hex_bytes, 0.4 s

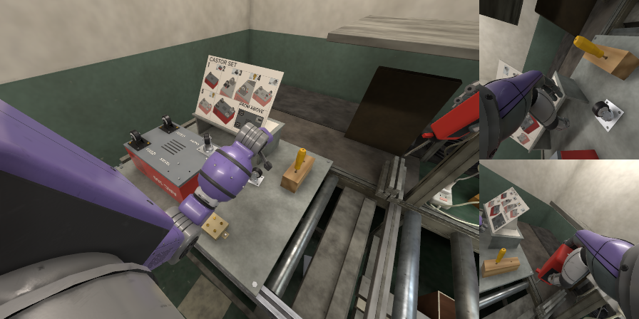R 457 182 319, -2 94 35, -4 -35 94, 35, tips 18 20 125, 23 71 126, 5 70 125, -10 44 56. L 62 446 526, -26 86 43, -68 15 -71, 49, tips 15 -15 124, 24 -78 125, 6 -79 126, -10 -40 66. Base. Head 37 44. Camera 648, 0 69 73, 100 0 0

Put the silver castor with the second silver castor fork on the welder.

800800800800800800C92800800800800800800800800800800800800B2971B9B47837A253E7E2800800800800800800800800800800800800800800800800800
